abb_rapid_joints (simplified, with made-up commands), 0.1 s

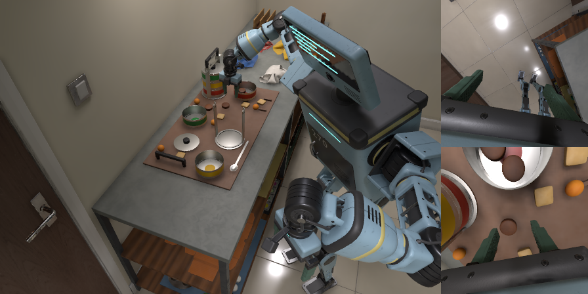R joints 62 120 -80 99 -69 54 -61, 182 -690 92, 0 0 -100, -58 82 0, 58. L joints 128 52 -77 89 100 -115 40, 498 340 358, 0 0 -100, 0 -100 0, 110. Torso joints 447. Base. Camera 779 627 1077, -27 -67 -69, -91 40 -4
T_ROB_R: MoveAbsJ [61.9,119.5,-79.8,98.8,-68.9,53.9,-60.9], v10, fine, tool0;
T_ROB_R: g_MoveTo 58.0;
T_ROB_L: MoveAbsJ [127.5,52.0,-77.5,88.9,100.3,-114.9,40.2], v10, fine, tool0;
T_ROB_L: g_MoveTo 110.0;
Set_torso [447.3];
Set_base [0.0,0.0,0.0];

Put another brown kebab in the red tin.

T_ROB_R: MoveAbsJ [60.3,113.2,-72.8,94.0,-71.2,58.7,-56.9], v300, fine, tool0;
T_ROB_L: MoveAbsJ [127.5,52.0,-77.5,88.8,100.3,-114.8,40.2], v10, fine, tool0;
